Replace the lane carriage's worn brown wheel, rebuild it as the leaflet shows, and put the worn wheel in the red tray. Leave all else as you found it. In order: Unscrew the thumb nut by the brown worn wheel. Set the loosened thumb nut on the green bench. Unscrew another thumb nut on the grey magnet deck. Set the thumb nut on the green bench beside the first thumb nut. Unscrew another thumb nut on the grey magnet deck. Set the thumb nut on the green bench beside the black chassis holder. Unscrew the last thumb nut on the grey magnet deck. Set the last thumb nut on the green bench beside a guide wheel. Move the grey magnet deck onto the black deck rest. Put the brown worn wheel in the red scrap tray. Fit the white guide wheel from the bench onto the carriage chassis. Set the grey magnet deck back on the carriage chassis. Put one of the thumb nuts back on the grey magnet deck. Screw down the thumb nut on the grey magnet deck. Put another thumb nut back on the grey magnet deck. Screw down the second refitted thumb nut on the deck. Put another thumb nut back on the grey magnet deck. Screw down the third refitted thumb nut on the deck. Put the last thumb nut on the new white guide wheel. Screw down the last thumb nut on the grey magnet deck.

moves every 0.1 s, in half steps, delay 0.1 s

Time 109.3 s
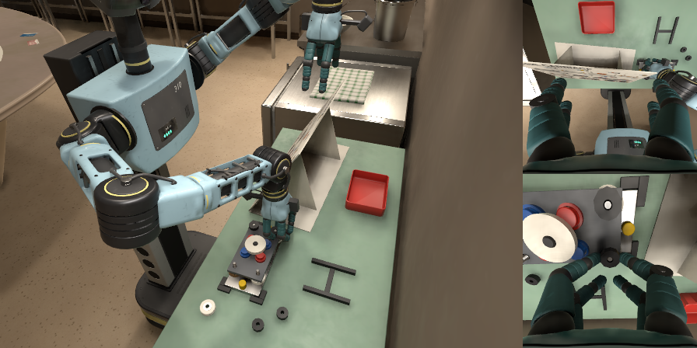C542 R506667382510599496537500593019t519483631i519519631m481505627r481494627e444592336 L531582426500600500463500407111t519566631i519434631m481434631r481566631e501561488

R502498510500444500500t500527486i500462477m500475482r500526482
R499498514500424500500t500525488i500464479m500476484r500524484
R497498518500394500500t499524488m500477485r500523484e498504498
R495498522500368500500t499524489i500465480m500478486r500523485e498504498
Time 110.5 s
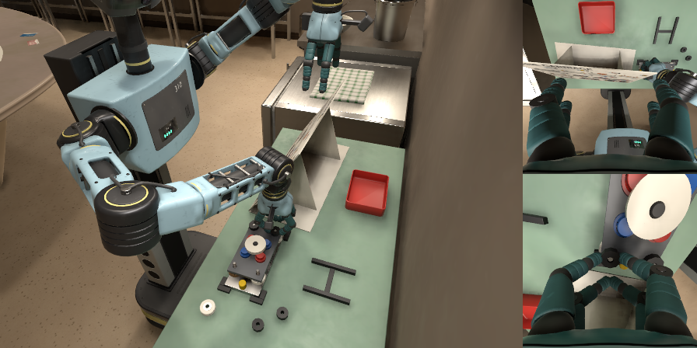C542 R502667388500599510400500499018t519484630i519518631m481505627r481495627e444595335 L531582427500600500463500407111t519566631i519434631m481434631r481566631e501561488

hold
hold
hold
hold
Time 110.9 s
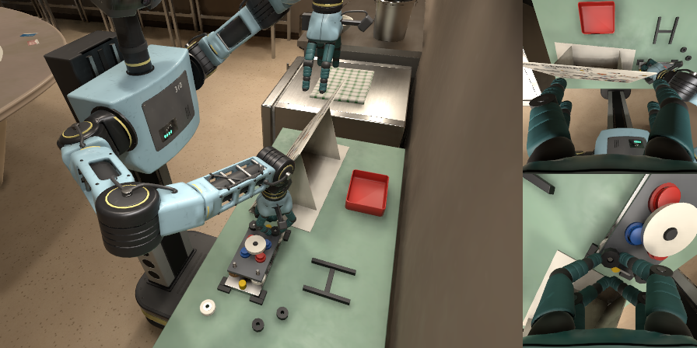C542 R501667388498599510402500479019t518484630i519518631m481505627r481495627e444596335 L531582426500600500463500407111t519566631i519434631m481434631r481566631e501561488

Rt500517493i500475488m500485491r500516491
R498496500t500506498i500491497m500495497r500506497
R498494500t500499500i500501500m500501500r500499500
R498492500498508500500t500497500i500503500m500503500r500497500
R504480502496540500500t500496500i500505500m500504500r500495500
R508470502492570500500t500495500i500506500m500511502r500489502
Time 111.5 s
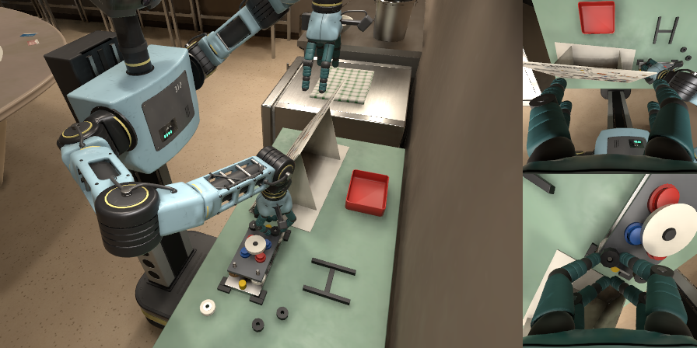C542 R501666388498599510402500480024t518480631i519520631m481508627r481492628e444595335 L531582426500600500463500407111t519566631i519434631m481434631r481566631e501561488

R508472502494568500500t500495500i500502500m500512503r500488503
R506482502496546500500t500499500m500511503r500489503
R502492502498522500500m500508502r500492502
hold
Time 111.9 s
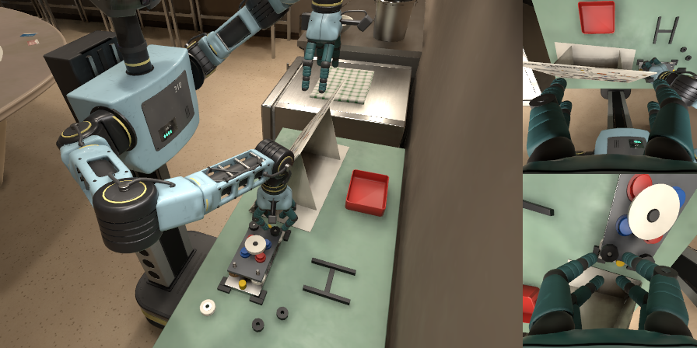C542 R502663388501600507401500511032t518476631i519524631m481519630r481481630e444593335 L531582426500600500463500407111t519566631i519434631m481434631r481566631e501561488

Rm500503501
hold
R498498500498508500500t500505500i500494500m500495500r500505500
R496500492496548502500t500504500i500495499m500496499r500504499e500488502
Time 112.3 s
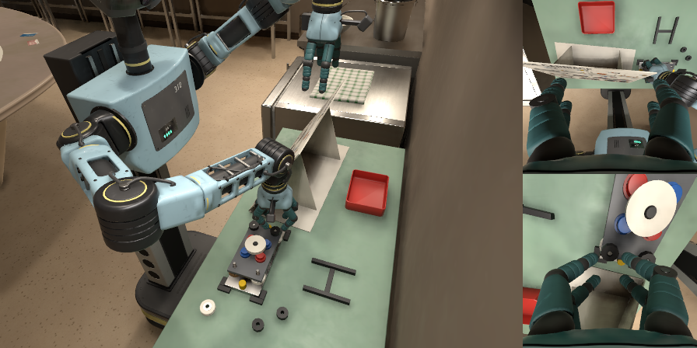C542 R502663388501600507401500514030t518477631i519523631m481523631r481478631e444593335 L531582426500600500463500407111t519566631i519434631m481434631r481566631e501561488

R495500484492594502500t500513495i500479492m500479492r500521492e500486502
R495500478490632504500t500504500i500495500m500496500r500504500e500486502
R495502478490650506500t500503501m500499501r500502501e502486504
R497502482494658506500i500503504m500503504r500497504e504486506
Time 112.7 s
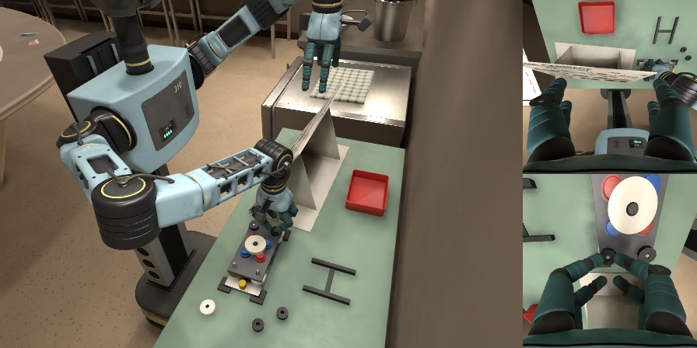C542 R502663385502600502418500557008t518486629i519511628m481511628r481489628e444591335 L531582426500600500463500407111t519566631i519434631m481434631r481566631e501561488

R498500490498662504500t500502501i500500502m500500502r500500502
R498500496500664502500t500510496i500484494m500484494r500516494
R498500500500664500500t500502500i500499500m500499500r500501500e504494504
R498504502500664500500t500508497i500486494m500487494r500513494
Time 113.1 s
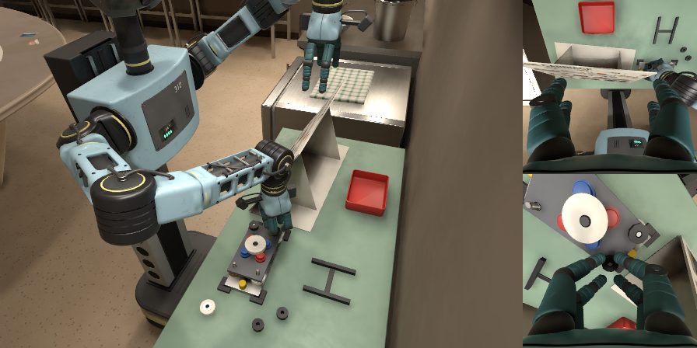C542 R502663383500600500489500599001t518491629i519507629m481508629r481493629e444590336 L531582426500600500463500407111t519566631i519434631m481434631r481566631e501561488

R498510502500664500500t500497502i500506502m500505502r500494502e506492506
R498518502502666500500r500495502e508500506
R498522502502658500500i500507503e506500504
R498518500500616500500
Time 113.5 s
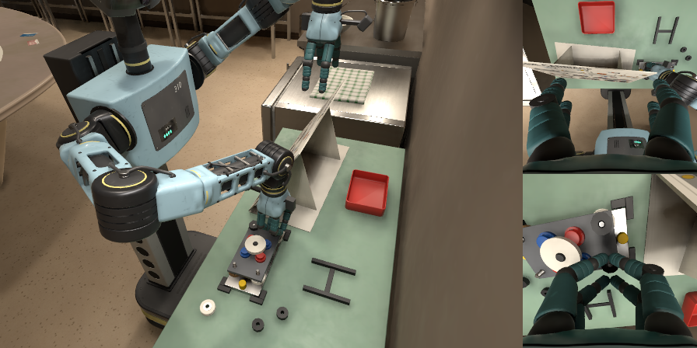C542 R502665383500600500569500573004t518489631i519509630m481510630r481490630e445589337 L531582426500600500463500407111t519566631i519434631m481434631r481566631e501561488

R498510500500568500500
hold
hold
hold
